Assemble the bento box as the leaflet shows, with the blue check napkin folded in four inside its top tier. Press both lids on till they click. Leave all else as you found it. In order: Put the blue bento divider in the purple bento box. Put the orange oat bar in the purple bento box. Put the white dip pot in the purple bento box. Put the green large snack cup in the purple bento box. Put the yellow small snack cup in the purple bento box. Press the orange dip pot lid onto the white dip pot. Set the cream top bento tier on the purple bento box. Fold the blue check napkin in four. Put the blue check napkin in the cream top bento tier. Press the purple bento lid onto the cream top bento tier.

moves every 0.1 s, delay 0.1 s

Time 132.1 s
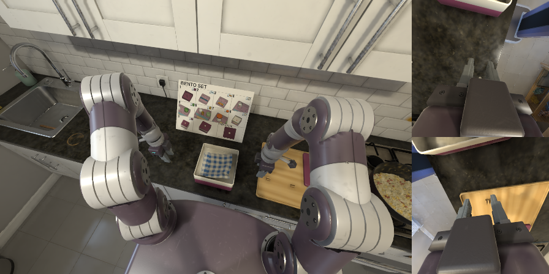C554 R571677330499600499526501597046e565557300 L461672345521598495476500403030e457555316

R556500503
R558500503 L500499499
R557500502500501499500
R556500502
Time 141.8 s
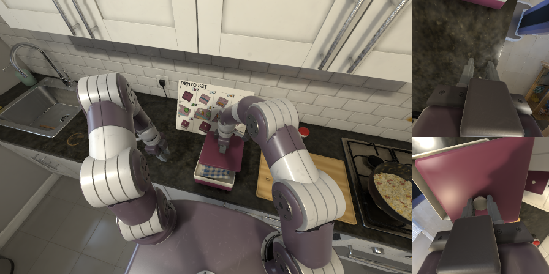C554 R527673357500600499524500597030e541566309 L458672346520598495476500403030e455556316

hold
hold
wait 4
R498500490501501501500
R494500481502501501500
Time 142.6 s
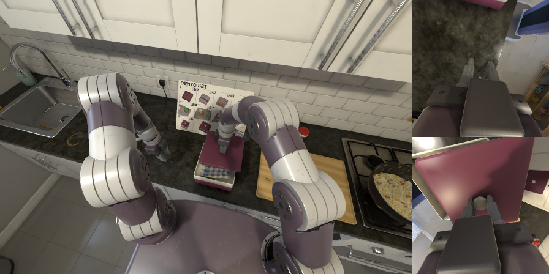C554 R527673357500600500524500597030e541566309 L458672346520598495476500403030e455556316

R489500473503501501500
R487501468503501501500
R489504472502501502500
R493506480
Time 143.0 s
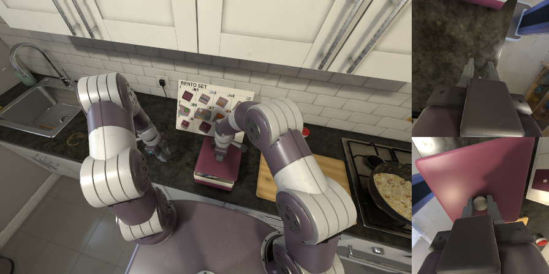C554 R522674345499600504526496597030e539561303 L458672346520598495476500403030e455556316

R497507489500500501500
R499507496
R499504502
R497501504
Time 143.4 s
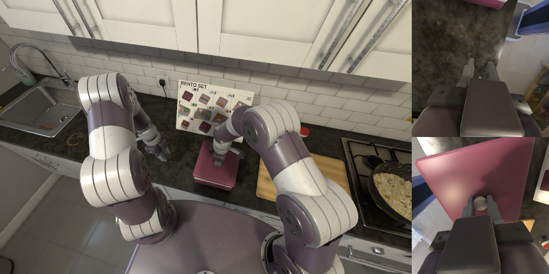C554 R520677342498600504526496596030e537562302 L458672346520598495476500403030e455556316

R498503503498500498500
R499506502496500497500
R500507501
R500505500
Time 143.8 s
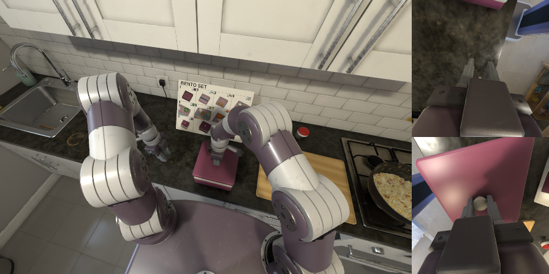C554 R520679344501600500526500597030e535565305 L458672346520598495476500403030e455556316

R500502499
hold
hold
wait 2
R500505499
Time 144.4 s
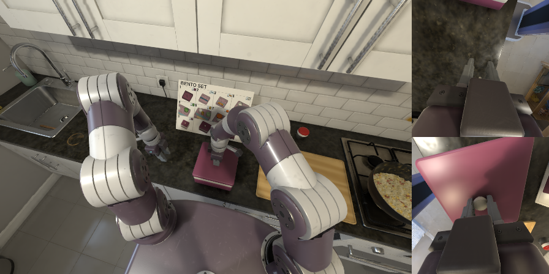C554 R519680344501600500526500597030e535566306 L458672346520598495476500403030e455556317

R500508499
R500512499
R500515499500500500500
R500516499
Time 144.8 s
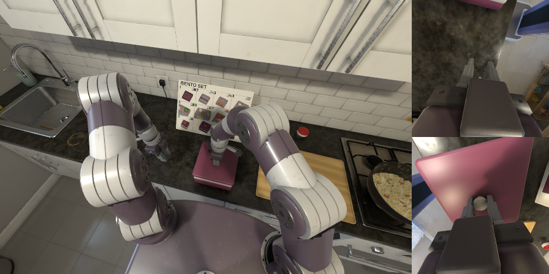C554 R519680345501600501526499597031e535567307 L458672346520598495476500403030e455556318

R500517499
R500516499
R500513499
R500508499
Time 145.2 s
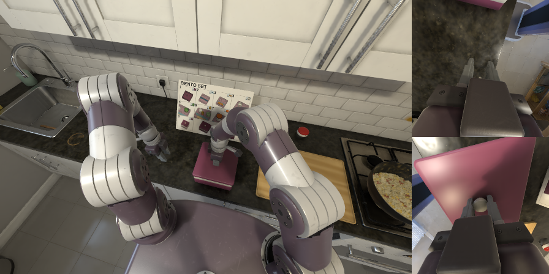C554 R519681345500600500526500597031e535568308 L458672346520598495476500403030e455556318

R500503499
R500499499
R500497499
hold
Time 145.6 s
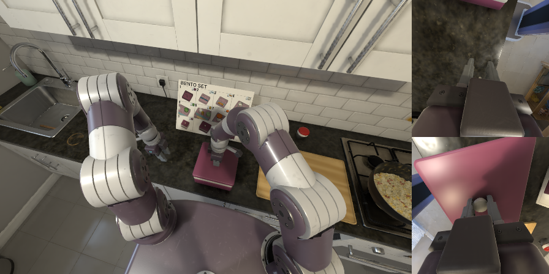C554 R519681344501600500526500597030e535567306 L458672346520598495476500403030e455556316

hold
hold
hold
hold
R501498499
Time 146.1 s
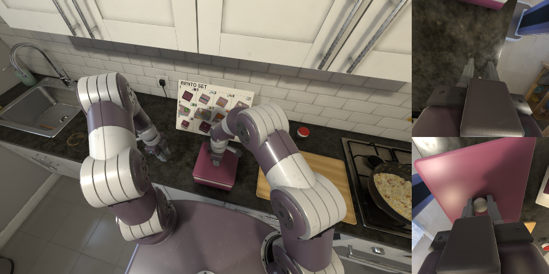C554 R519681344501600500526500597030e535567306 L458672346520598495476500403030e455556316

R501498499500500500520
hold
hold
R501500498
hold
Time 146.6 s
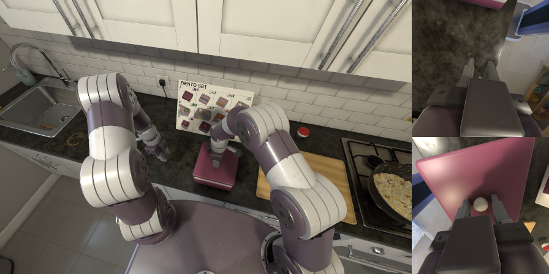C554 R520681344501600500526500597050e535566306 L458672346520598495476500403030e455556316

hold
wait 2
R501487499
R502474497500500500520
R508465490
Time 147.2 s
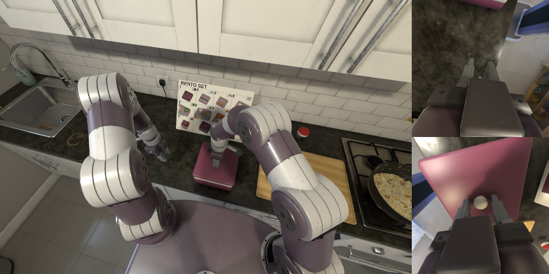C554 R520677344501600500526500597050e535565305 L458672346520598495476500403030e455556316

R515462482
R522464475
R525470472
R521478476
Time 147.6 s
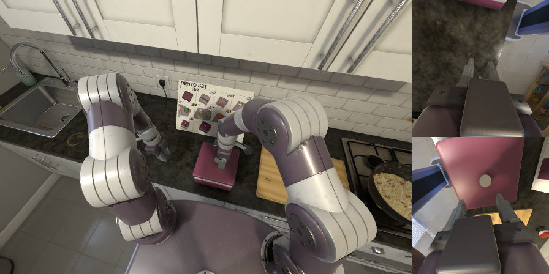C554 R526662336501600500526499597070e541553295 L458672346520598495476500403030e455556316

R515485482
R508493490
hold
hold
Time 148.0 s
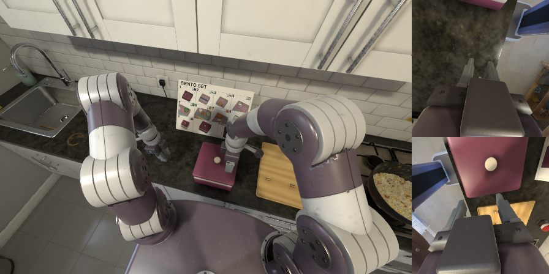C554 R531657330501600500526500597070e545546288 L458672346520598495476500403030e455556317

R500499499
hold
hold
hold
hold
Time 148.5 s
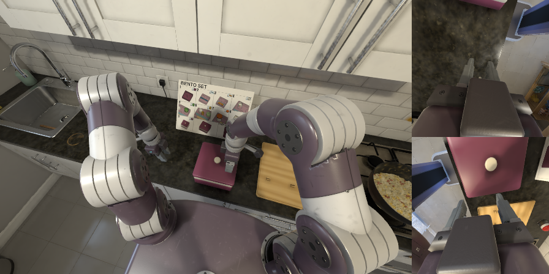C554 R531657330501600500526500597070e545546288 L458672346520598495476500403030e455556316

hold
hold
hold
hold
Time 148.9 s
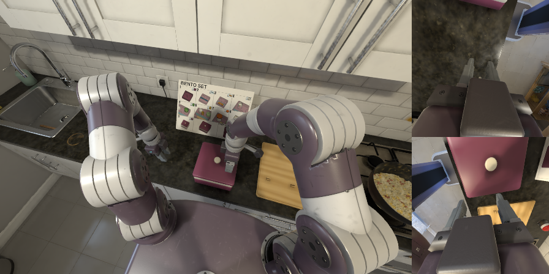C554 R531657330501600500526500597070e545546288 L458672346520598495476500403030e455556317

hold
hold
hold
hold
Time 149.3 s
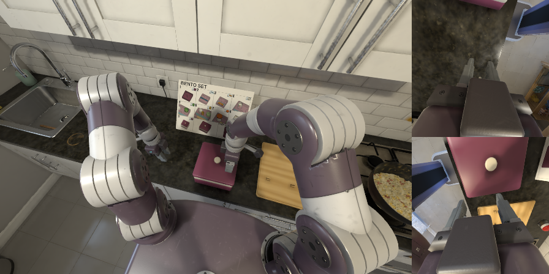C554 R531657330501600500526500597070e545546288 L458672346520598495476500403030e455556317

hold
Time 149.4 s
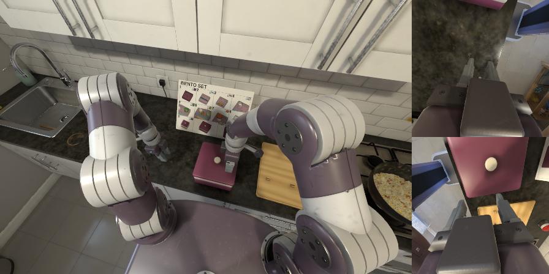C554 R531657330501600500526500597070e545546288 L458672346520598495476500403030e455556317

hold
hold
hold
hold
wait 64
done
